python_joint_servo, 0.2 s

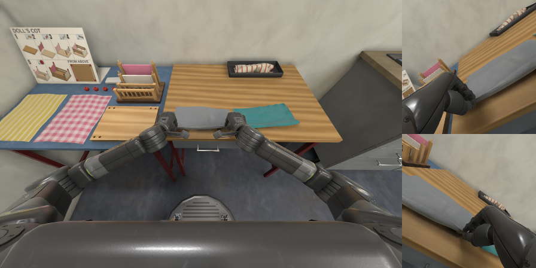R joints 30 39 -53 121 -2 -71 66, 476 -129 830, 33 8 -94, 94 0 33, 0, tips 16 38 126, 21 51 126, 3 48 126, -12 47 122, -27 49 109. L joints 34 40 -58 120 -2 -71 69, 477 127 830, 33 -8 -94, -94 0 -34, 0, tips 15 -35 125, 21 -49 125, 4 -49 126, -13 -47 122, -27 -48 109. Torso joints 282. Base. Head 0 54. Camera 87 0 1359, 54 0 -84, 0 -100 0
right.servo_j([0.525, 0.674, -0.933, 2.106, -0.041, -1.232, 1.146])
right.gripper.move(0.000)
right.move_thumb(0.016, 0.038, 0.126)
right.move_index(0.021, 0.051, 0.126)
right.move_middle(0.003, 0.048, 0.126)
right.move_ring(-0.012, 0.047, 0.122)
right.move_little(-0.027, 0.049, 0.109)
left.servo_j([0.593, 0.700, -1.018, 2.100, -0.038, -1.236, 1.212])
left.gripper.move(0.000)
left.move_thumb(0.015, -0.035, 0.125)
left.move_index(0.021, -0.049, 0.125)
left.move_middle(0.004, -0.049, 0.126)
left.move_ring(-0.013, -0.047, 0.122)
left.move_little(-0.027, -0.048, 0.109)
torso.move(0.282)
base.move(0.000, 0.000, 0.000)
head.move(0.000, 0.949)

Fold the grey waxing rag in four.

right.servo_j([0.497, 0.678, -0.940, 2.113, -0.078, -1.221, 1.162])
right.move_thumb(0.017, 0.058, 0.119)
right.move_index(0.020, 0.042, 0.123)
right.move_middle(0.004, 0.044, 0.123)
right.move_little(-0.028, 0.050, 0.110)
left.servo_j([0.563, 0.706, -1.025, 2.111, -0.079, -1.228, 1.230])
left.move_thumb(0.017, -0.052, 0.119)
left.move_index(0.020, -0.039, 0.122)
left.move_middle(0.005, -0.045, 0.123)
left.move_ring(-0.013, -0.048, 0.122)
